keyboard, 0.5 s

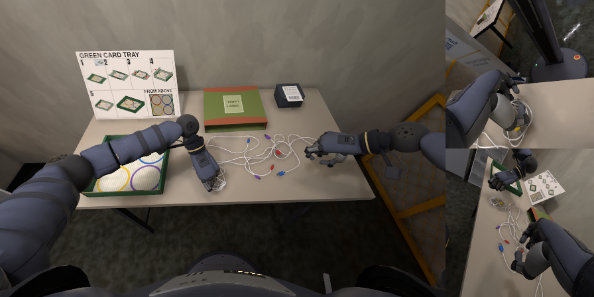R 298 505 311, -16 98 7, -90 -18 39, 8, tips 17 30 106, 18 64 108, 6 43 74, -10 40 66, -21 39 60. L -68 615 289, 0 100 0, -53 0 85, 14, tips 17 -26 106, 17 -67 108, 7 -43 74, -10 -40 66, -21 -39 60. Base. Head 0 54. Camera 1464, 0 81 58, 100 0 0

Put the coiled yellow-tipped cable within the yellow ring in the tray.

R> x1 L> d20 f14 s1 e38
